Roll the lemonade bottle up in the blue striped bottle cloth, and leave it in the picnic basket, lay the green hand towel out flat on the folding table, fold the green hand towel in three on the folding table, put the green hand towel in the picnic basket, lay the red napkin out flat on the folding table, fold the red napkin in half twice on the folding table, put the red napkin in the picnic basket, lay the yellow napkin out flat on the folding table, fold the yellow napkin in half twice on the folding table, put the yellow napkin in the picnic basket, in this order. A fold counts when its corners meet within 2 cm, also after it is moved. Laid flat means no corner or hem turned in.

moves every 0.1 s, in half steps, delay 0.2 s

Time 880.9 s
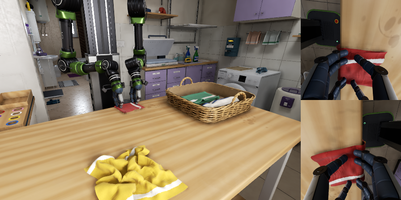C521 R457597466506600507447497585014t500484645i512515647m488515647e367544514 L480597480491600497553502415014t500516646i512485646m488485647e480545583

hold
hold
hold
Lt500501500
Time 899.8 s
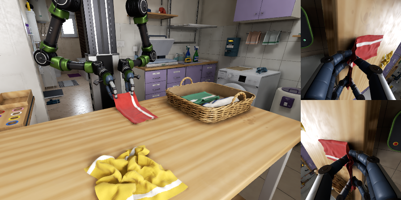C521 R451584468540584463455553571000t500492646i512504648m488504648e336533510 L474584483517584448545447428000t500507646i512494647m488496648e499538598

R520460472520498513500 L520460474518498513500
R522464472520498513500 L522464474520498513500
R523468470521498515500 L523468470522498513500
R525470467523498514500 L525470467523500514500
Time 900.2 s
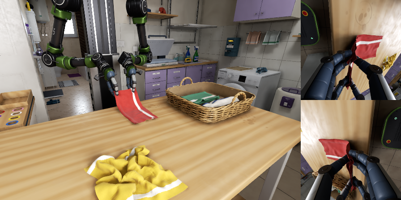C521 R454577465535589472451543576000t500492646i512504648m488504648e343536517 L476577479511590457549458424000t500507646i512494647m488496648e491540597

R527472465523498516500 L527472465523500516500
R528472463525498516500 L529472465523500516500
R530474461523498516500 L530474463523498516500
R530476461523498516500 L530476463525498514500
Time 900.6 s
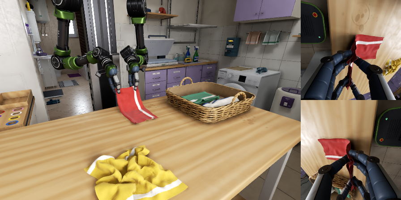C521 R458572460528595483448530580000t500492646i512504648m488504648e356541519 L480572474504595469553471420000t500507646i512494647m488496648e484543589

R530480461523498516500 L530480461525498514500
R530484461525498516500 L530484461525500514500
R528488461525500516500 L530490461523500514500
R528494461523500516500 L530494463523500514500
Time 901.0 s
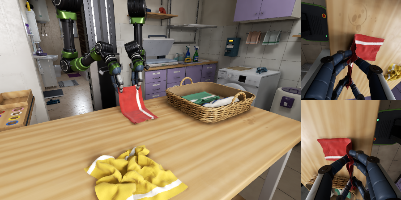C521 R463569454520598496445514582000t500492646i512504648m488504648e373545513 L484569468496598481555486418000t500507646i512494647m488496648e480546574

R528500461521500515500 L530498463521498515500
R528506461521498515500 L531504465521498515500
R528510461521498515500 L529510465521498515500
R528514461521500515500 L528516463521500515500
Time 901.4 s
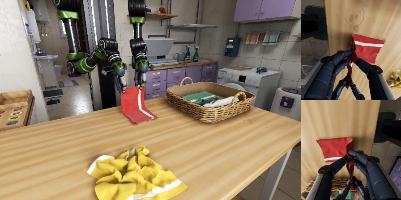C521 R467568448511599509444499583000t500492646i512504648m488504648e387547504 L489568462488599494556501417000t500507646i512494647m488496648e480547559

R528518461521500515500 L528520463521500515500
R526522463521500515500 L528524463520500513500
R526524463520500513500 L527524465520498513500
R525526465518500513500 L527526467520498513500
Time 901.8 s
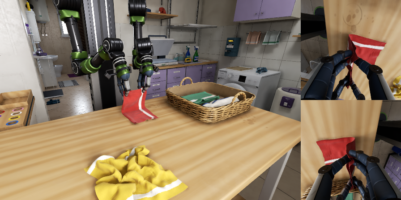C521 R472570442503598521444484582000t500492646i512504648m488504648e398545495 L493570456480598505555516418000t500507646i512494647m488496648e482545547

R523526468516500512500 L523526470518498511500
R521528470516498512500 L524528472516498510500
R519530470514498510500 L522530474514498510500
R518534473513500508500 L520534474512500508500
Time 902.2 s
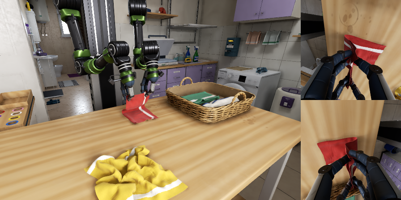C521 R476574436496595531446471579000t500492646i512504648m488504648e407543487 L498574451473595516554529421000t500507646i512495647m488496648e485542536

R518536473512500508500 L520536474512500508500
R518540475512500508500 L518540477512500508500
R516540477512500508500 L517540479512498508500
R510530484 L512530486
